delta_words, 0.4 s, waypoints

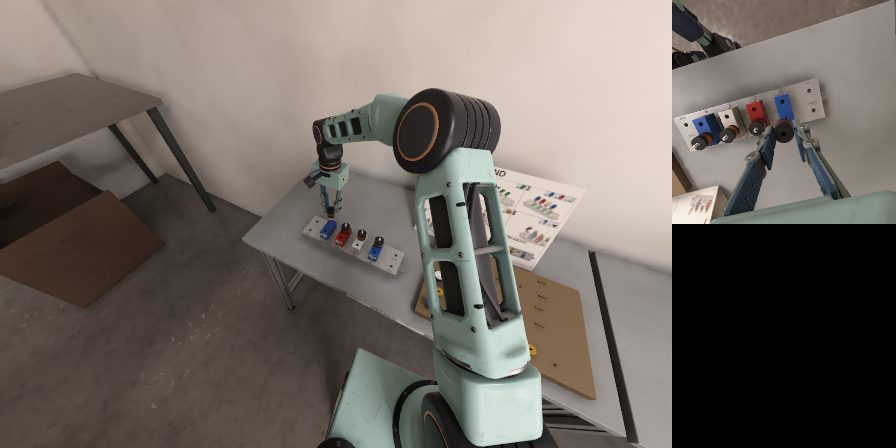R -16 565 541, 0 100 -1, -88 1 48, 30. Base. Head 24 50. Camera 694, 0 77 64, 100 0 0

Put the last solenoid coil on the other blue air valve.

R left 5 down 8 away 2 tipaway 0 close 9 B500500500
